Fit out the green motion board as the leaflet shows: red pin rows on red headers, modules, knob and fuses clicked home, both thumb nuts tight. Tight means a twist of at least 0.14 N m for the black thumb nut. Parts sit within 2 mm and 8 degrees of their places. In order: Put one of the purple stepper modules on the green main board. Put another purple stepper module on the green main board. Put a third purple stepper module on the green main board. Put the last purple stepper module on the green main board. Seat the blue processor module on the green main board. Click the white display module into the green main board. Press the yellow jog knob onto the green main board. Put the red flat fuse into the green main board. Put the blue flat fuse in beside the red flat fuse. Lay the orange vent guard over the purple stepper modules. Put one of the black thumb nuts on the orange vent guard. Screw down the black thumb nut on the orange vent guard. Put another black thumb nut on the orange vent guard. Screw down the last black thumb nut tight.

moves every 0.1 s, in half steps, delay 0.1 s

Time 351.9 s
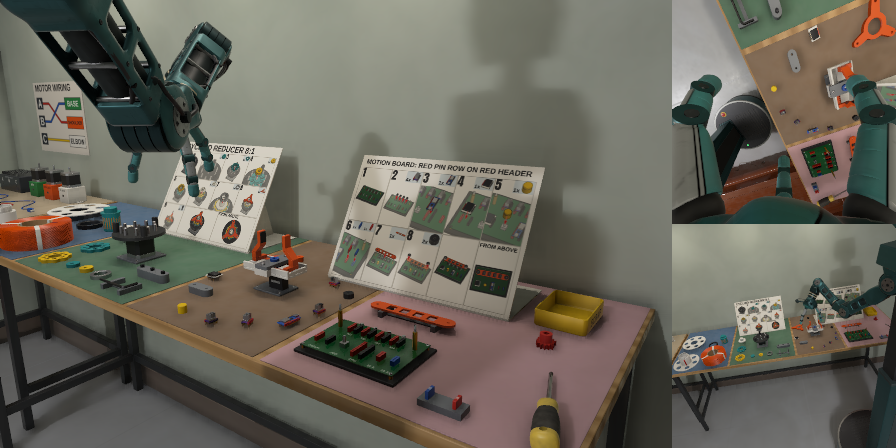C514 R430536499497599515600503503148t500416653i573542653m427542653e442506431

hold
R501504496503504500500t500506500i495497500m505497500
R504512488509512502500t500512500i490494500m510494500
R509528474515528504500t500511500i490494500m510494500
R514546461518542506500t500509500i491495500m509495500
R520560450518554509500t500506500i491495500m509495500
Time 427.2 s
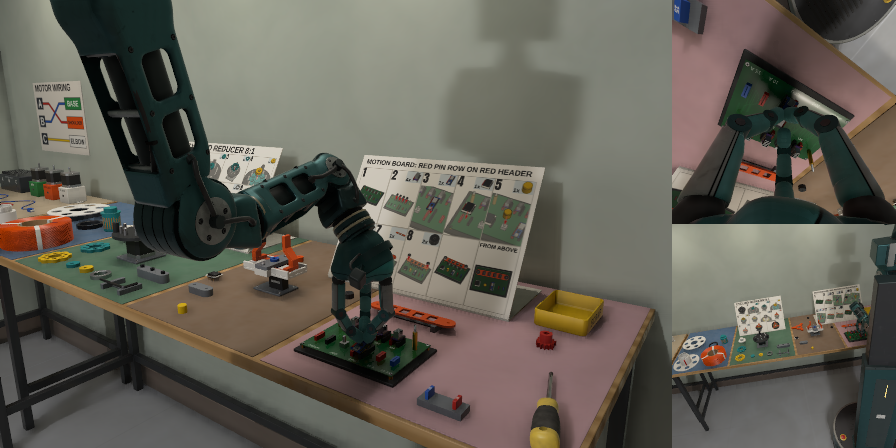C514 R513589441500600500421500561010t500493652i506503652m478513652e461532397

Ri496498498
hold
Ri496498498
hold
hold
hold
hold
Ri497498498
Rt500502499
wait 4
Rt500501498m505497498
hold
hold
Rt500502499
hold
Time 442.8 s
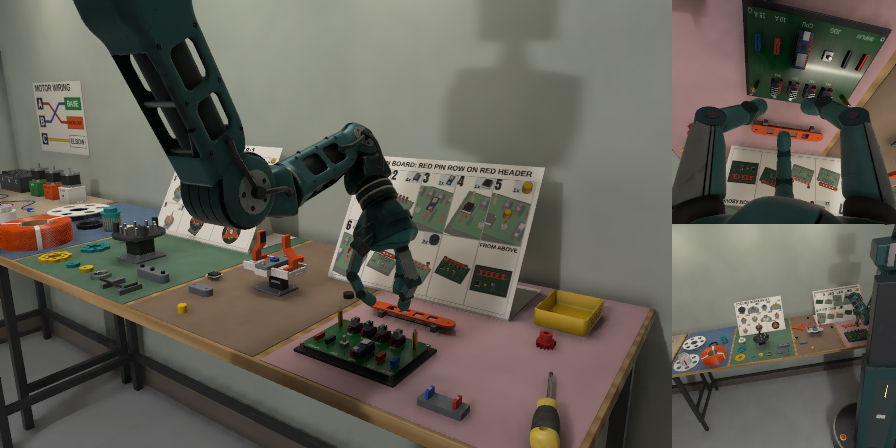C514 R526578454509599510447497585046t500469652i527516652m473516652e472526410

R563476552504484491500
R561474548506482489500
R546470532505478486500
R524468511504472485500
R484474478504472485500
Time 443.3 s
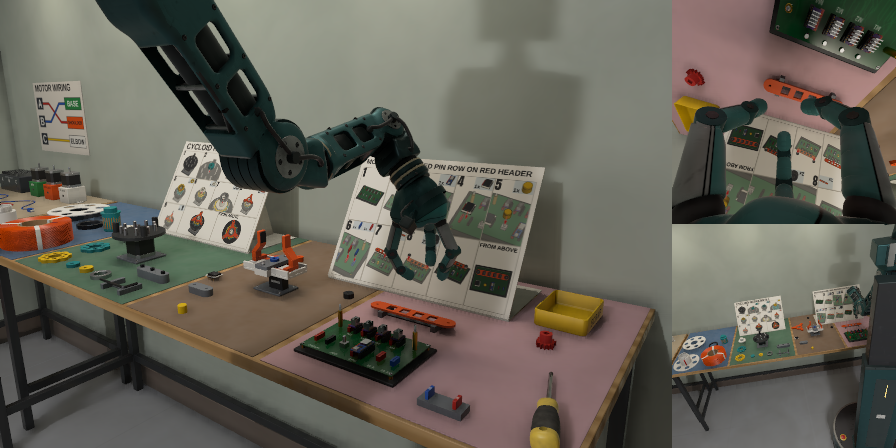C514 R542571467516598515434499575046t500469652i527516652m473516652e480518420

R453476450502476487500
R437482438501482488500
R435488437500486493500
R437494438499490494500
R440496443501490496500
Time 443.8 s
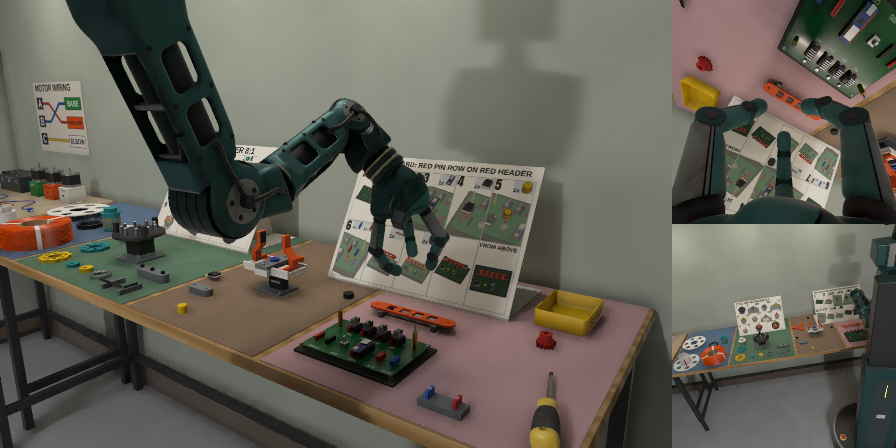C514 R532565456523595521420506560046t500469652i527516652m473516652e467530403

R452496457501492496500
R467498470
R483500482
hold
hold
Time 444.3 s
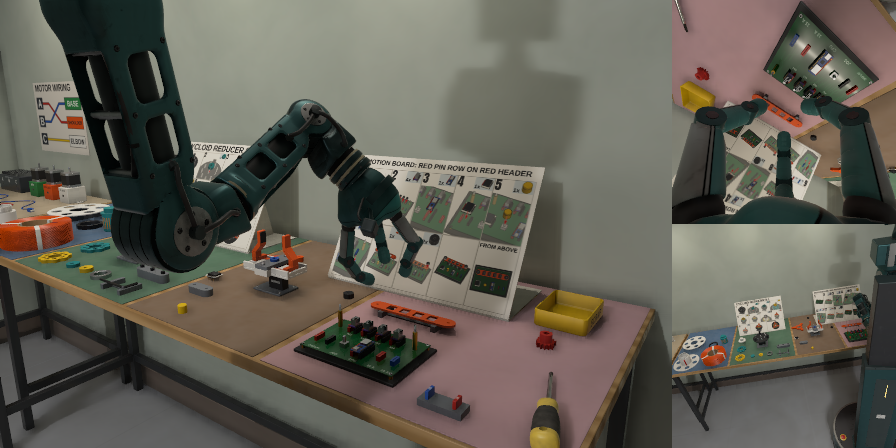C514 R521565445525594523417508556046t500469652i527516652m473516652e457534391

hold
hold
B501500505
B503500513
B506500523
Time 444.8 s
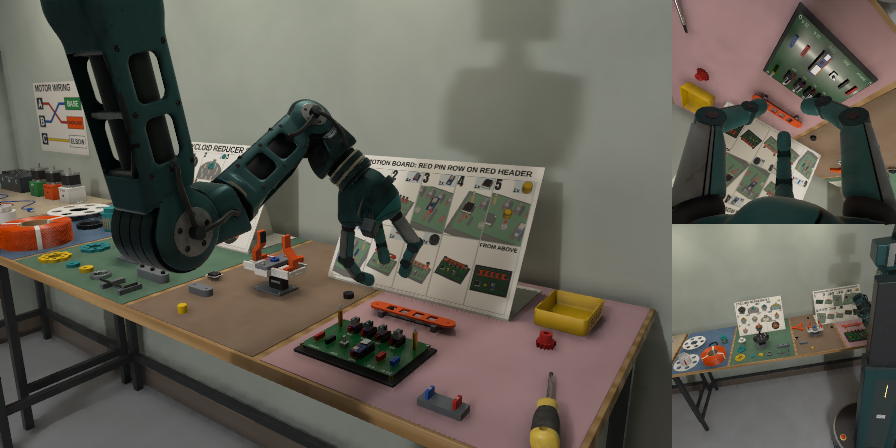C514 R521565445524594523417508555046t500469652i527516652m473516652e457534391

R500500503500498500500 B509500533
B511500542
R500502503 B513501549
B515501556
R499500502 B517501563
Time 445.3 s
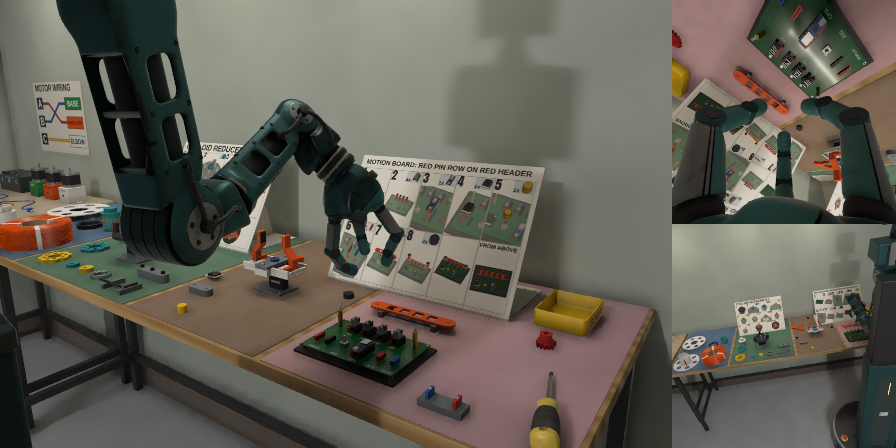C514 R514565460521594526410508543046t500469652i527516652m473516652e457534397

B518501568
R499500502 B520501573
B521501577
B521502581
B521502583
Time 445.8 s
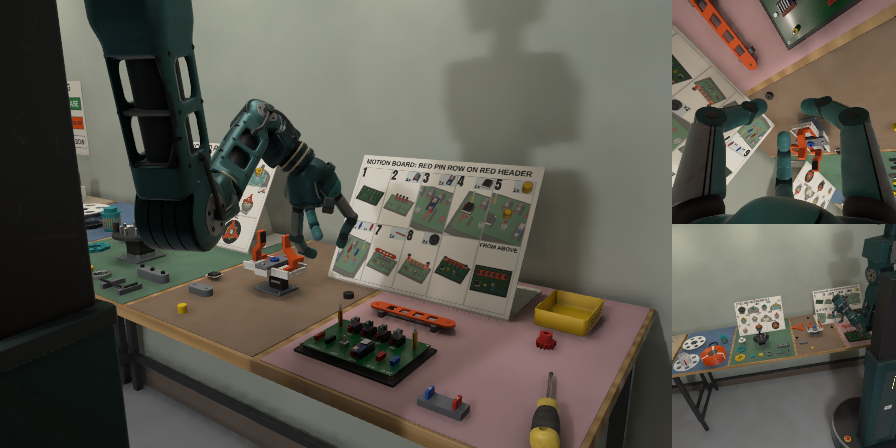C514 R495565485514594531402508519046t500469652i527516652m473516652e456534410

B522502581
B522502580
B521502579
B520502575
B519501571
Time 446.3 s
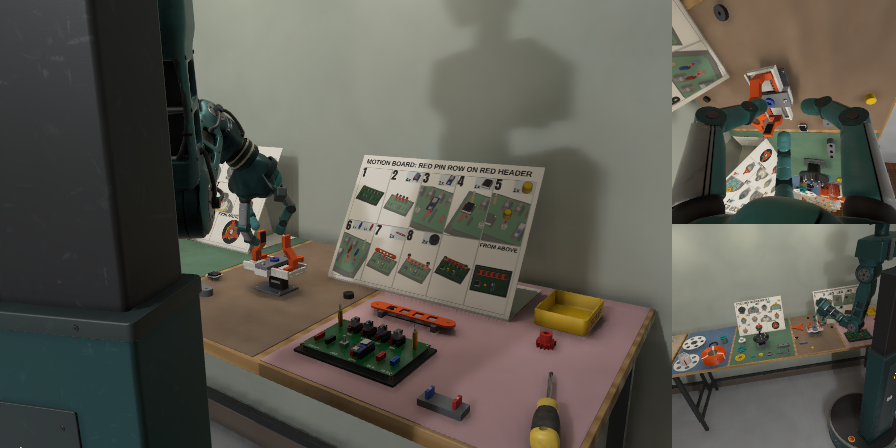C514 R464565506504594533401508488046t500469652i527516652m473516652e450534423

B518501566
B516501562
B515501555
B513501546
B510501537
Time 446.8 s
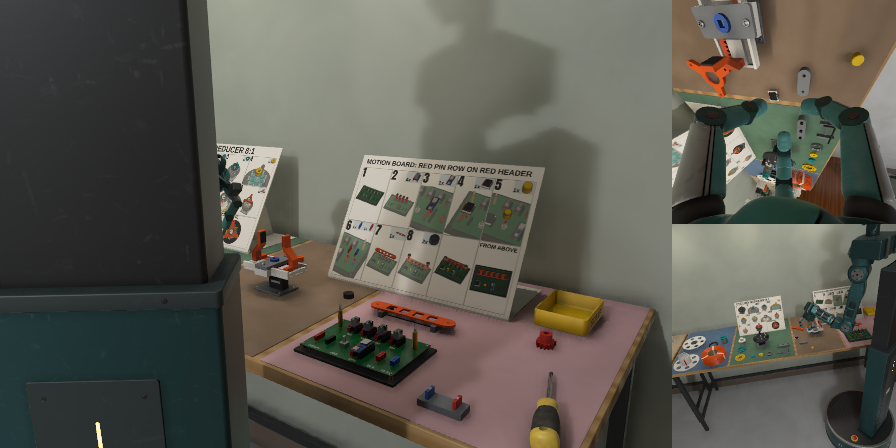C514 R436565516496594533407508464046t500469652i527516652m473516652e443534432

B507501529
B505501520
R503498500 B503500511
R503500500
R503500500
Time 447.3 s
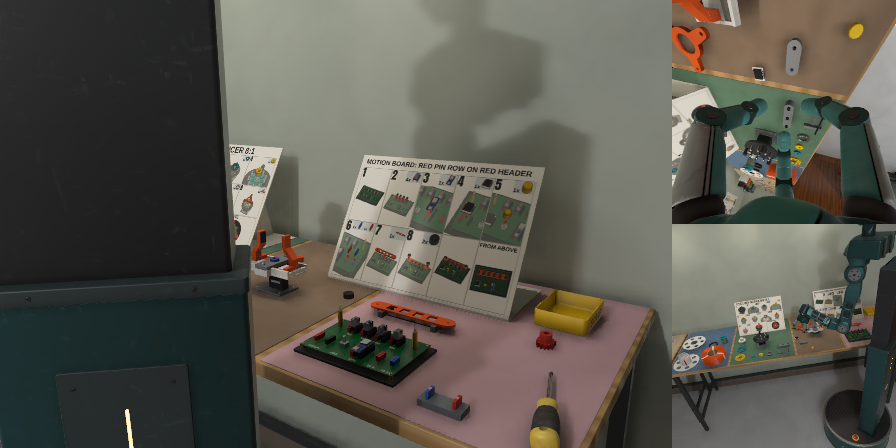C514 R425565518492594532411508456046t500469652i527516652m473516652e440534435

hold
hold
hold
hold
R500510500e500510500
R500526500e500528500
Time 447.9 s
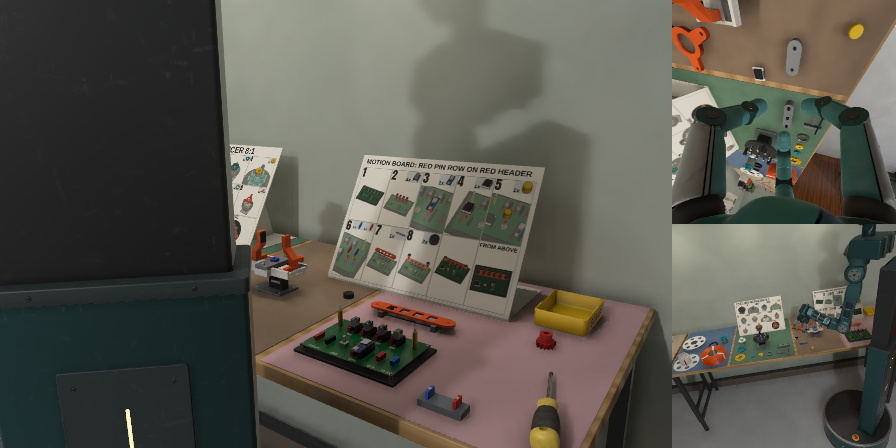C514 R425565518492594532411508455046t500469652i527516652m473516652e440534435

R500540500e500540500
R500544500e500542500
R500538500e500540500
R500524500e499528502
hold
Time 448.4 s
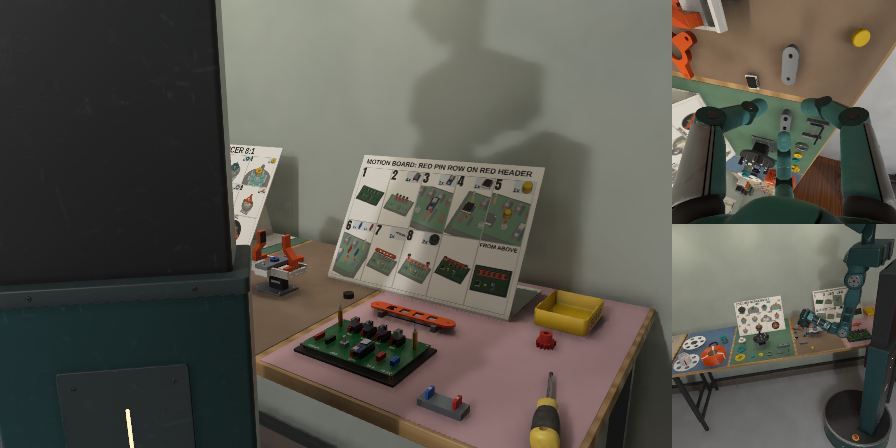C514 R425574518492594532411508455046t500469652i527516652m473516652e440543435

hold
hold
hold
R505504514t500497500i503501500m498501500
R511506528501500498500t500493500i506504500m494503500
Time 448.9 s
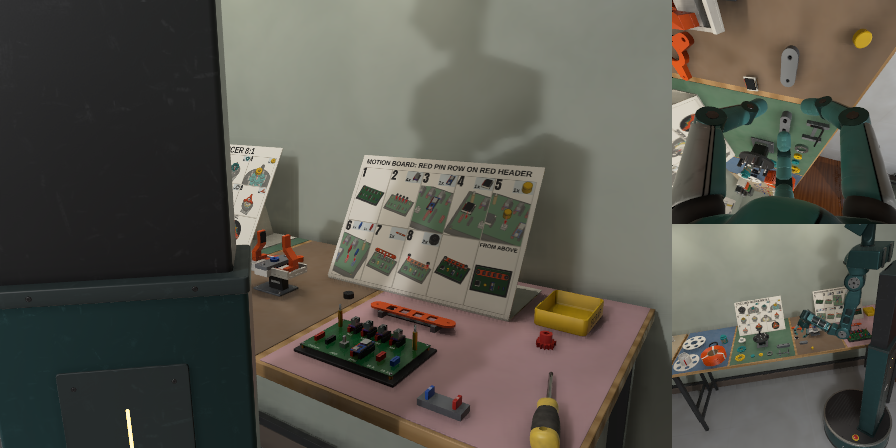C514 R425575518492594533411508456046t500469652i527516652m473516652e440545435

R519514552504500495500
R524526568504500495500
R523540572505500496500
R519548564
R511544543502500497500
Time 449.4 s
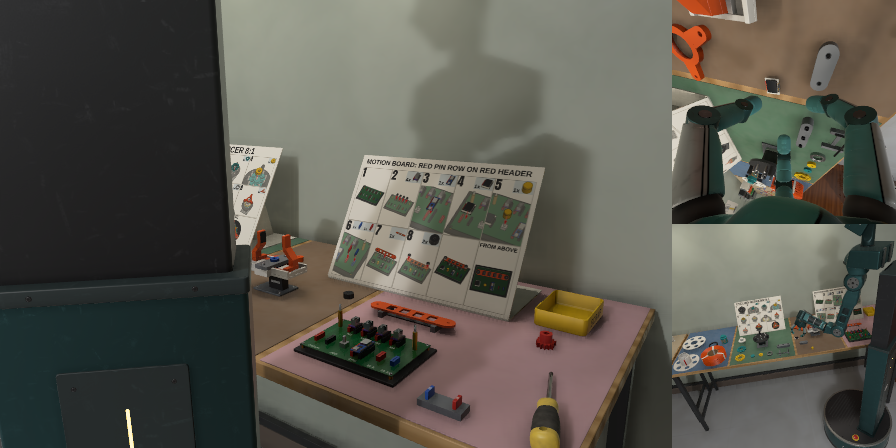C514 R430581533495594535411512456059t500462652i533519652m467519652e438543444

R502532524
R498518509
hold
hold
R502500501497500500500
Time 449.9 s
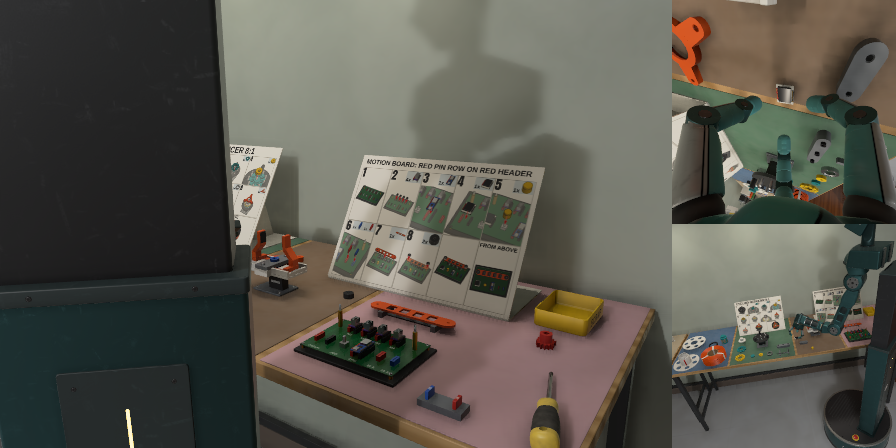C514 R431588539496593536411513456060t500462652i533519652m467519652e438542448

R502502504492500501500t500503499i496497499m505497499
R502506507484500498500t500502500i499499500m502499500
R504510508477500498500t500502500i497498500m503498500
R503512510472500497500t500506499i493496498m507496498
R504512511470498497500t500503500i497498500m503498500
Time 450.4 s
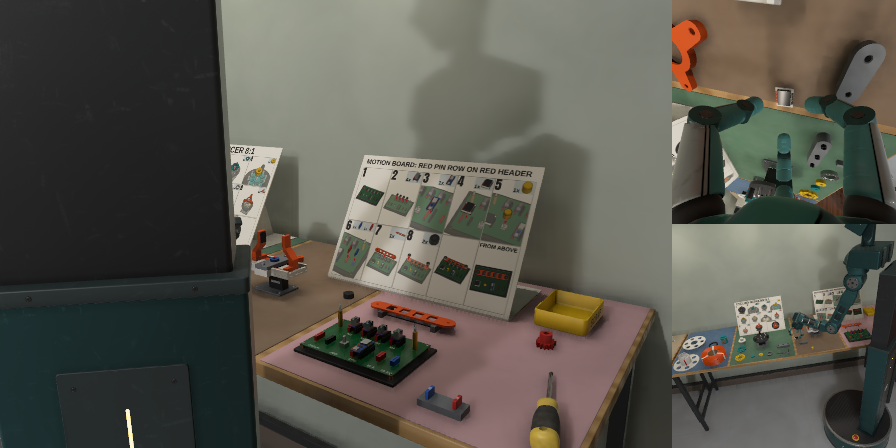C514 R432590540497597525411509455055t500464652i531518652m470518652e436539454

R504512508471498498500t500500501i500500501m501500500
R504512508474500498500t500503500i496498500m504498500
R502520504484500498500t500501501i500500501m499500501
R500528503493500500500t500504499i496498499m503498499
R500528500t500500501i501501501m498501501
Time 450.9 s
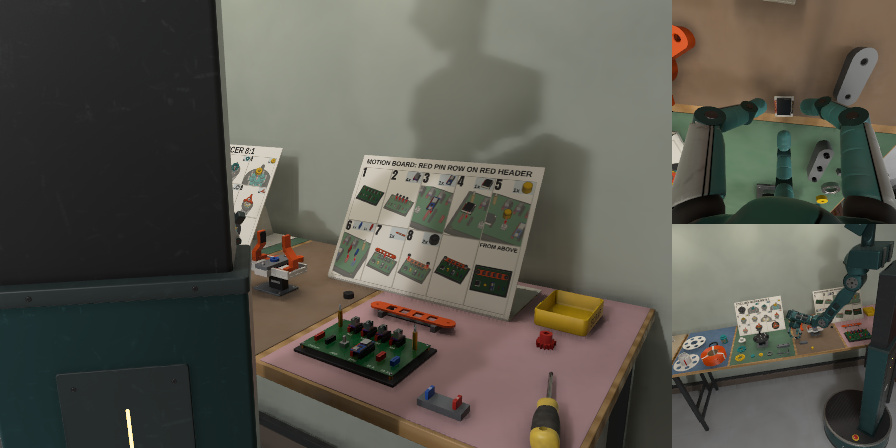C514 R433594541499600502412500453044t500469652i526515652m475515652e434532468

R500522500500500500500
R500512500
R500504500
hold
Rt500504499i498499500m502499500
Rt500509500i493496500m507496500
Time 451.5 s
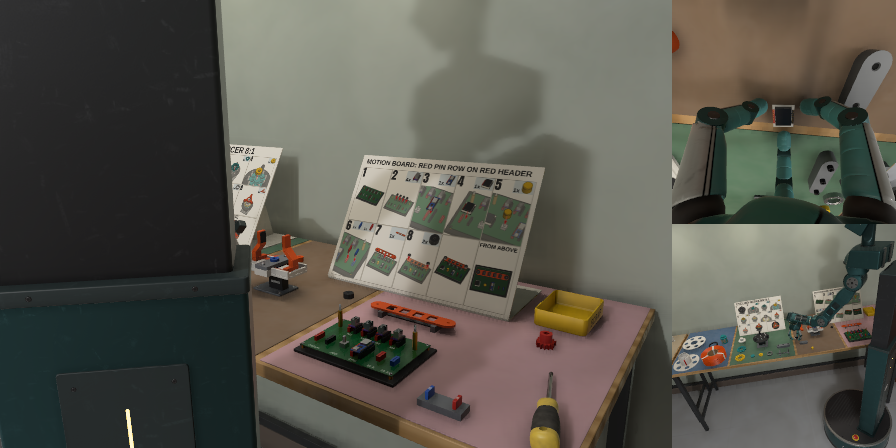C514 R433598541499600501412500453045t500469653i527515652m473515652e434531469

Rt500504500i497499500m503498500
Rt500505498i492495497m508496497
Rt500511496i484491494m514492494
Rt500514494i482489492m516490492
Rt500509497i489494496m510494496
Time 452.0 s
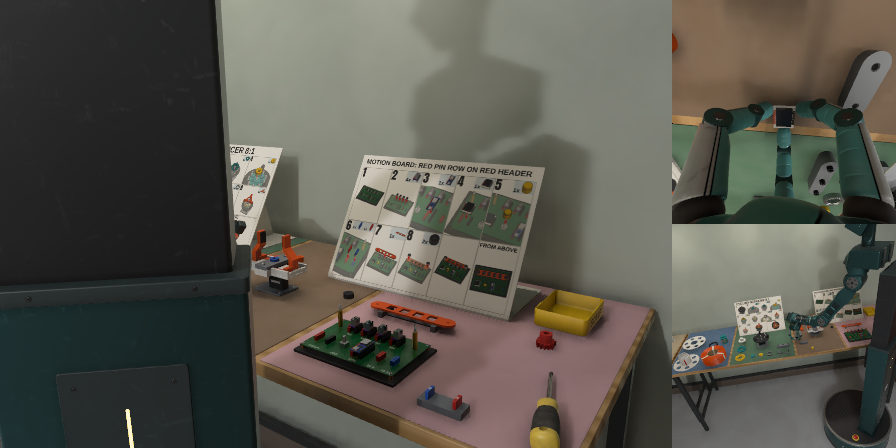C514 R433599541499600500412500453027t500478651i520511650m482510650e434531469

Rt500510496i488493495
Rt500507498i492495497m501499500
hold
Rt500507497i492494496
Ri492494496
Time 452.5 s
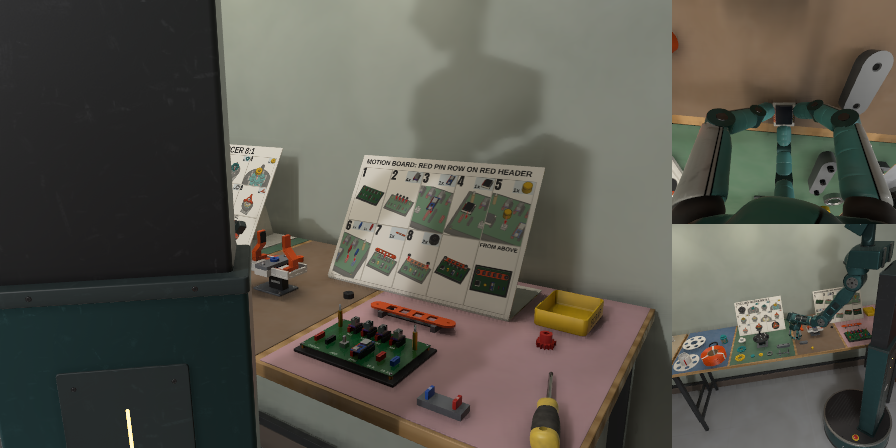C514 R433599541499600501412500453024t500479652i519511651m485509650e434531469

hold
R500500500i492494496m503498499
R500490500i492494496
R500478500i492493496
R499464504504506501500i492493496
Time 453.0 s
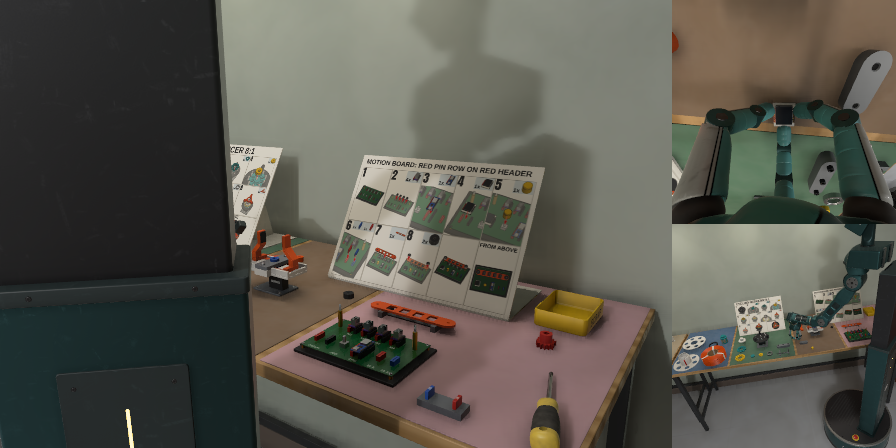C514 R433598541499600501412500453024t500479651i519511651m485509650e434531469

R498454509509514502500i492493496
R496458515519532504500i493493496
R494470521531548508500i493493496
R494480525535554513500i492492495m503497498
R494484525532556517500t500509496i490491494m505496497
